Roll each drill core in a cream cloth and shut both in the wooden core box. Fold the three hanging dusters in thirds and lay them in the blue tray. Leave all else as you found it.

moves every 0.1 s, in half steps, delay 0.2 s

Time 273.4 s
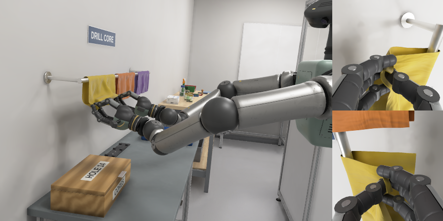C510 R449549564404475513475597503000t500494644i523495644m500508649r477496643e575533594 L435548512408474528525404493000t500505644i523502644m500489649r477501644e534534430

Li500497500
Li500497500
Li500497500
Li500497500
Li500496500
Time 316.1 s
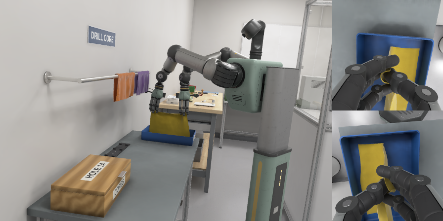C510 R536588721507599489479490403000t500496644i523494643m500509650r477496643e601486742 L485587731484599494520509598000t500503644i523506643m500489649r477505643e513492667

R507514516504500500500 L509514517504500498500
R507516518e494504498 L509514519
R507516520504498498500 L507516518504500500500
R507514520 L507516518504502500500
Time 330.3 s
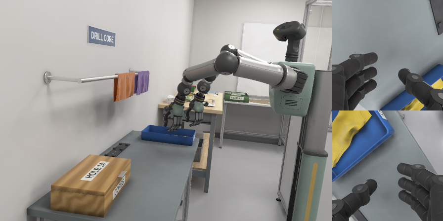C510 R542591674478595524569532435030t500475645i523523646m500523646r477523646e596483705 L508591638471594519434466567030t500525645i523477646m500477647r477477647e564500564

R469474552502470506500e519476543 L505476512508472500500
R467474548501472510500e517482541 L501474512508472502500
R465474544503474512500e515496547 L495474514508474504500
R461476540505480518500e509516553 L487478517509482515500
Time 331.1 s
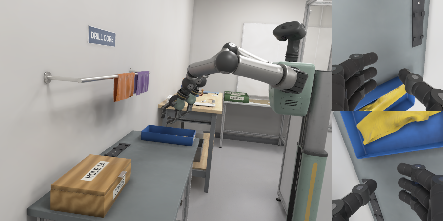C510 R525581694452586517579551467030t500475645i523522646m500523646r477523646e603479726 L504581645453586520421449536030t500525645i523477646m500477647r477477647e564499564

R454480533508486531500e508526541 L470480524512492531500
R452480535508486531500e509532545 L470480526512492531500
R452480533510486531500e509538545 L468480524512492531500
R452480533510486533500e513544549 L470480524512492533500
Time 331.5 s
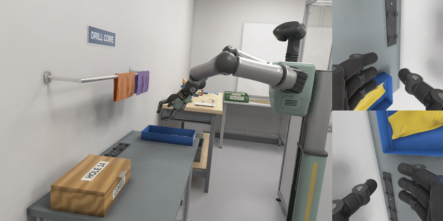C510 R513577700433572517569569479030t500475645i523523646m500523646r477523646e605483735 L497577650434572523433430526030t500525645i523477646m500477647r477477647e564501565

R454480529508486533500e513538543 L473482522512492533500
R464486524508488533500e512540537 L479486517512494533500
R473488516506492532500e508542531 L483488511510498533500
R483494509506496532500e503546522 L490494505510500531500
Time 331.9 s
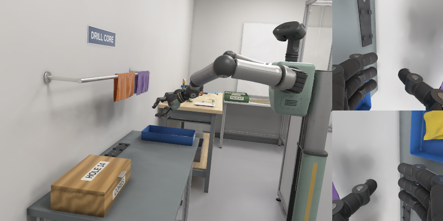C510 R502572707416553514552585491030t500475645i523523646m500523646r477523646e608491744 L489573655418552524451414515030t500525645i523477646m500477647r477477647e563504567

R490496503504498534500e499544514 L492496503510500531500
R494500500504498534500e494542504 L494498502510500531500
R494498502504498532500e487534491 L492496502510502531500e495488542
R492498502504498532500e477530477 L492496502510502531500e495498550
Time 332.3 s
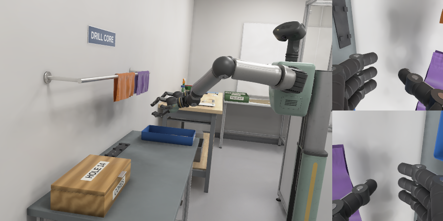C510 R498571710406531513531595495030t500475645i523523646m500523646r477523646e609499750 L486571657408530526471405508030t500525645i523477646m500477647r477477647e562505569

R492498502504500532500e470530464 L492496502510502531500e494510558
R492498500504500532500e469536458 L492498502510500529500e491530554
R492498498504498530500e471548458 L494496504510500529500e494566538
R492498498504498530500e478566467 L494498504508502529500e498594526
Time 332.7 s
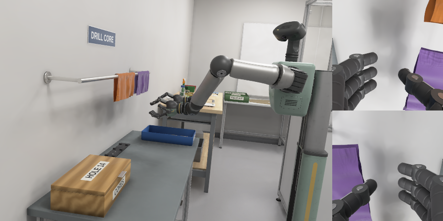C510 R496570711401508514508600499030t500475645i523523646m500523646r477523646e606506747 L484570657404507529493400502030t500525645i523477646m500477647r477477647e561504578

R492498498504498530500e484584471 L492498500508502529500e501600524
R492498500504498530500e488588469 L492496502510500529500e508594531
R492496500504498530500e490586463 L494496504510500529500e512590537
R492496500504498530500e494586460 L496496504508502529500e516586535
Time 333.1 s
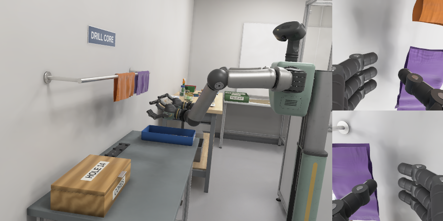C510 R493570711402487514487599502030t500475645i523523646m500523646r477523646e601518740 L481570657405486529513401496030t500525645i523477646m500477647r477477647e561519584

R492496498504498530500e501590458 L494496502508502529500
R492498496502498528500e507592456 L494496502510500527500e526588532
R494498500502500526500e509590452 L494496504508500527500
R498498502503500518500 L498500498505500516500
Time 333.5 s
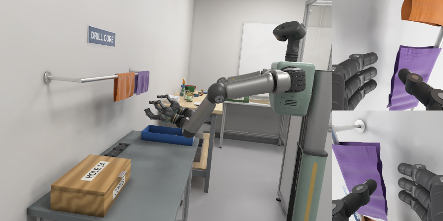C510 R491569711407466512466594504030t500475645i523523646m500523646r477523646e600535733 L479569658410466528533406490030t500525645i523477646m500477647r477477647e563536591

Le512528507
hold
hold
hold
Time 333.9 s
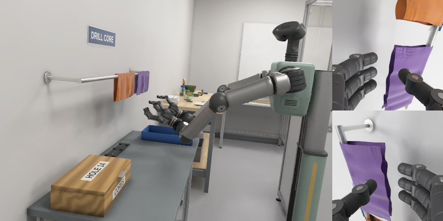C510 R490569712411456511456590505030t500475645i523523646m500523646r477523646e602547726 L479569658414456527542410487030t500525645i523477646m500477647r477477647e568547595

R502498498
L502496498
R502496496
hold
hold
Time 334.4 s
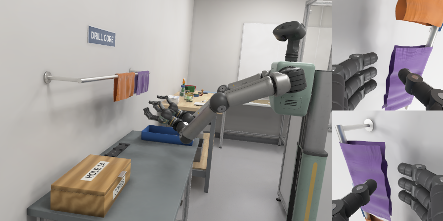C510 R490569711411456511456590505030t500475645i523523646m500523646r477523646e602547726 L479569658414456527542410487030t500525645i523477646m500477647r477477647e568548595

hold
R496488504e504506504 L498488502500498502500
R490478507e505506508 L492480505
R487474511e505504508 L489474509500498502500e502506500
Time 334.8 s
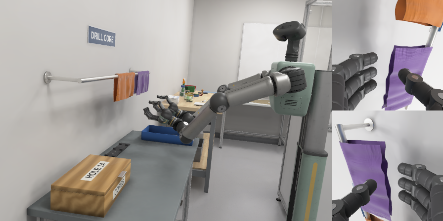C510 R490569711411456511456590505030t500475645i523523646m500523646r477523646e602547726 L479569658414456527542410487030t500525645i523477646m500477647r477477647e568547595

R485474511500498502500e504504506 L489474511e506512500
R483472511e504504504 L489476509500498500500e504510500
R483470511e504504504 L487472509500496500500e504508504
R485470511e504504504 L489474509e506508506
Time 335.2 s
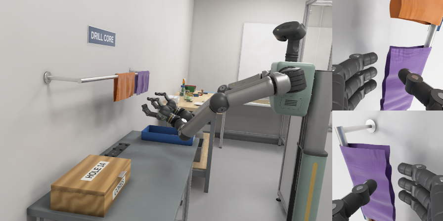C510 R486564713411455511456590505030t500475645i523523646m500523646r477523646e603547728 L475564660414455525543411488030t500525645i523477646m500477647r477477647e568548595

R485472511502498500500e502504500 L489476509500498502500e505508508
R485474511 L490476507e503508510
R487478509 L492478507500498502500e503504510
R494484504 L496484504e503506508
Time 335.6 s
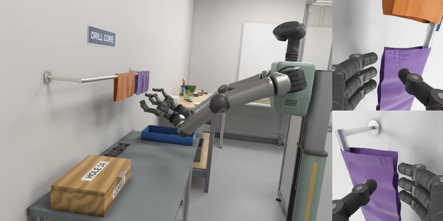C510 R482558716411455510455589505030t500475645i523523646m500523646r477523646e603547730 L472559663414455523544411489030t500525645i523477646m500477647r477477647e568549595

Le504504504
hold
R504496498500500502500
hold
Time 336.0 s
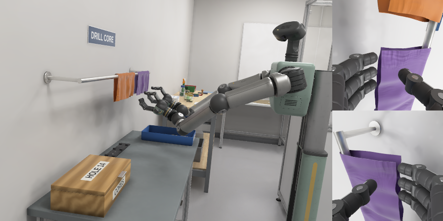C510 R480556717411455510456589505030t500475645i523523646m500523646r477523646e603546730 L471556664414454522544411489030t500525645i523477646m500477647r477477647e568549596

R504496498
hold
hold
hold
hold
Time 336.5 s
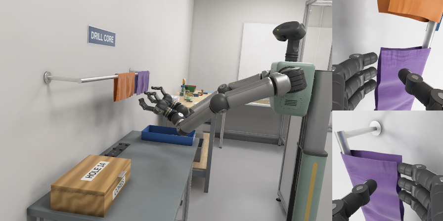C510 R480556717411455510455589505030t500475645i523523646m500523646r477523646e603546730 L471556664414454523544411489030t500525645i523477646m500477647r477477647e568549596

hold
R506496500
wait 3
R500496500 L498490500
R496496502 L494484502502500498500
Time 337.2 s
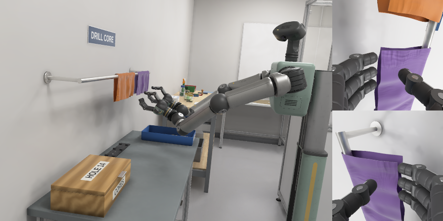C510 R480556717411455510455589505030t500475645i523523646m500523646r477523646e603546730 L471556664414454523544411489030t500525645i523477646m500477647r477477647e568549596

R494494502 L492480503
R496494502 L490484503
R494496504 L488490503
R492498503 L486494503
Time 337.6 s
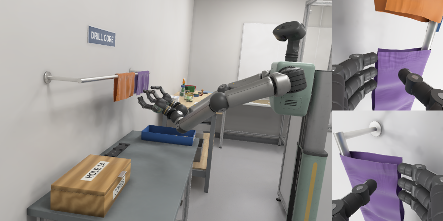C510 R479555718411454510455589505030t500475645i523523646m500523646r477523646e603546729 L469554664414455522544411488030t500525645i523477646m500477647r477477647e568548596

R492498503 L488498503
R494496502 L488498503
R494498500 L490498503
R496496502 L492496502
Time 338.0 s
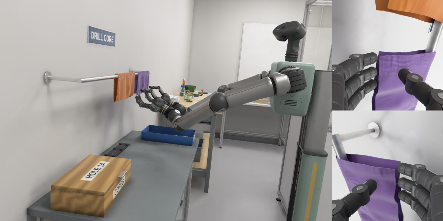C510 R476555719412454510455589505030t500475645i523523646m500523646r477523646e602547727 L465553665414455522544411488030t500525645i523477646m500477647r477477647e568548598

R500496500
hold
L504496498
hold
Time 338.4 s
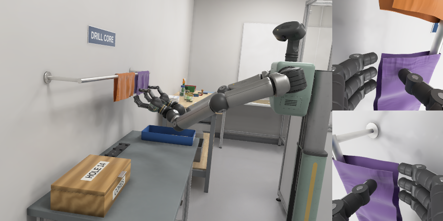C510 R475555719411455510455589505030t500475645i523523646m500523646r477523646e602548724 L463553666414455522544411488030t500525645i523477646m500477647r477477647e569549601

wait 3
L506496498
hold
L504496498
hold
hold
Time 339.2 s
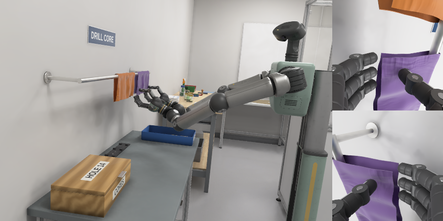C510 R475555719411455510455589505030t500475645i523523646m500523646r477523646e602548724 L463553666414455522544411488030t500525645i523477646m500477647r477477647e569549600

R506492500t500503500i500497500m500497500r500497500 L504492500t500496500i500503500m500504500r500505500
R506486500498500500500t500504500i500495500m500496500r500496500 L502488500498502502500t500494500i500504500m500505500r500506500
R506482498m500496500r500496500 L502484498i500504501m500505500r500506500
R504484498t500504500i500495500m500496500r500496500 L504484498t500494500i500504501m500505500r500506500
R504484500t500504500i500495500m500495500r500496500 L504484500t500494500i500505500m500505500r500506500
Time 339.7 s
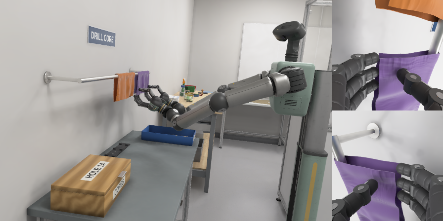C510 R475554719411455510455589504025t500478645i523520646m500520646r477520646e602547726 L463552666414454523544411489023t500521645i523479646m500480647r477481647e569548600

R504486500t500504500i500495500r500496500 L502488500t500494500i500506500m500505500r500506500
Rt500504500i500495500m500495500r500496500 Lt500494500i500506500m500506500r500506500
Rt500504500i500495500m500495500r500496500 L504496498t500494500i500506500m500506500r500506500
Rt500504500i500495500m500495500r500496500 Lt500494500i500506500m500506500r500506500
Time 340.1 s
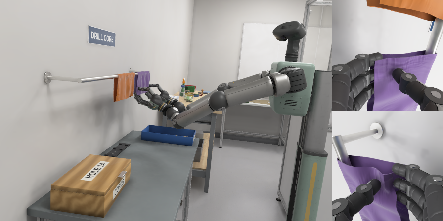C510 R475551719411455510455589504016t500482644i523515647m500516646r477516646e602545728 L463549666414454523544411489011t500515645i523485647m500486647r477488647e568546599

Rt500504500i500495500m500495500r500496500 Lt500494499i500506499m500506499r500507499
Rt500504500i500495500m500495500r500496500 Lt500494499i500506499m500506499r500507499
Rt500504500i500495500m500495500r500496500 Lt500494500i500506500m500506500r500506500
Rt500504500i500495500m500495500r500495500 Li500505500r500504500
